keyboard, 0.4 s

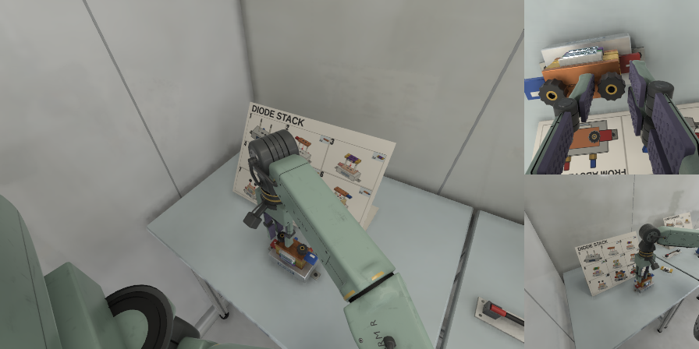R -10 513 343, 0 100 0, -68 0 74, 32. Base. Camera 612, -8 67 73, 99 11 0

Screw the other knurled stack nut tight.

> s1 q35 x15
